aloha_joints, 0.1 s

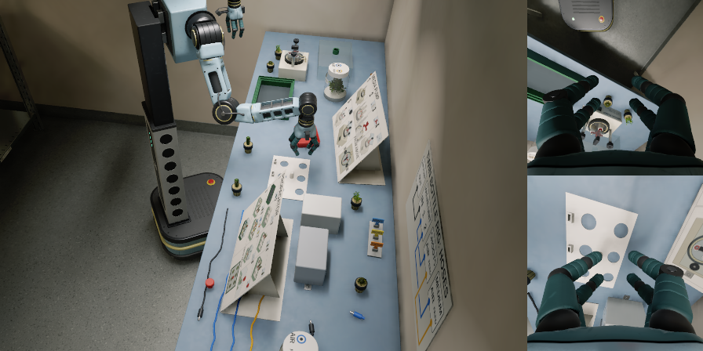R joints -2 28 30 95 -154 106 170, 354 -515 129, 0 0 -100, 96 -27 0, 34, tips 19 -25 131, 19 25 131, -19 25 131, -19 -25 131. L joints 91 74 -105 134 80 -80 -28, 342 241 241, 0 0 -100, 0 100 0, 43, tips 19 29 131, 19 -29 131, -19 -30 131, -19 30 131. Torso joints 888. Base. Camera -351 -1763 1425, 28 64 -71, 93 -38 2
[1.580, 1.284, -1.825, 2.347, 1.399, -1.392, -0.492, 0.38, 0.019, 0.029, 0.131, 0.019, -0.029, 0.131, -0.019, -0.030, 0.131, -0.019, 0.030, 0.131, -0.031, 0.481, 0.532, 1.650, -2.695, 1.850, 2.972, 0.30, 0.019, -0.025, 0.131, 0.019, 0.025, 0.131, -0.019, 0.025, 0.131, -0.019, -0.025, 0.131, 0.888, 0.000, 0.000, 0.000]

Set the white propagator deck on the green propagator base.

[1.579, 1.283, -1.826, 2.340, 1.401, -1.390, -0.497, 0.38, 0.019, 0.029, 0.131, 0.019, -0.030, 0.131, -0.019, -0.030, 0.131, -0.019, 0.030, 0.131, -0.027, 0.481, 0.527, 1.648, -2.697, 1.851, 2.974, 0.30, 0.019, -0.025, 0.131, 0.019, 0.024, 0.131, -0.019, 0.024, 0.131, -0.019, -0.025, 0.131, 0.888, 0.003, 0.004, -0.011]
